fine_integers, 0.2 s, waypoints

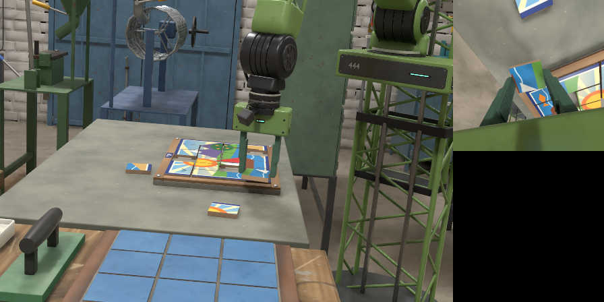R 846 113 41, 0 0 -100, 46 -89 0, 54. Base. Camera 1869 879 391, -75 -62 -24, -65 75 8
84637,11326,4080,30494,7487,43,5384,0,0,0

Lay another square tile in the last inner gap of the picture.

81315,5495,3880,30098,8941,-93,4297,-29,-5,10
